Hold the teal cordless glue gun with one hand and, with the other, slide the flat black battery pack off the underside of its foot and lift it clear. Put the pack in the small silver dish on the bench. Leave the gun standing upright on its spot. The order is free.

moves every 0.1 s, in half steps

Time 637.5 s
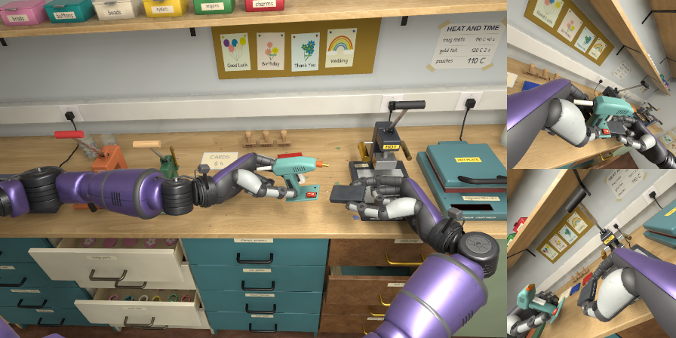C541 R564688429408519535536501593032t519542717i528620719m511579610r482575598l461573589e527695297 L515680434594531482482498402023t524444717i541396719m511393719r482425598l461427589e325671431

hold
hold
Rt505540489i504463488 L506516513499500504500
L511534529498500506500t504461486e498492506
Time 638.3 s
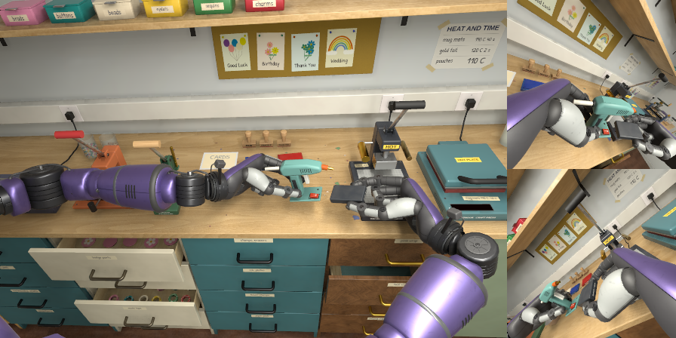C541 R564688430409520536537501593031t516542717i527620719m511579610r482575598l461573589e526696296 L520694447591538481482494402023t524444717i541396719m511392719r482425598l461427589e329668430

L523562561499496515500e536480483
L527558556500498517500
L532548547503502520500
L534542537507504524500t503462486
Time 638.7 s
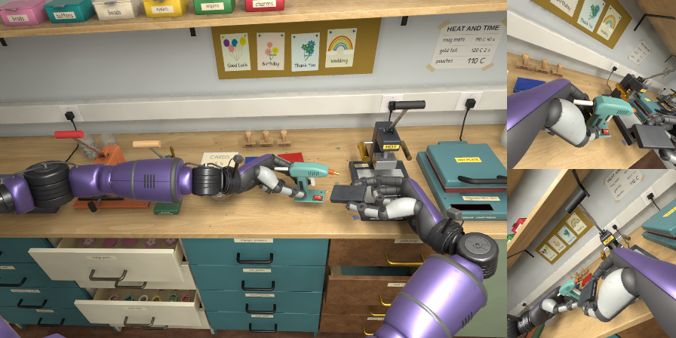C541 R564688430409520536537501593031t516542717i527620719m511579610r482575598l461573589e526697296 L527708459585547478480491403023t524444717i541396719m511392719r482425598l461427589e338662426

Rt506540489 L528534523508502520500
L517530512508500513500
L505526504
L500518500503494503500
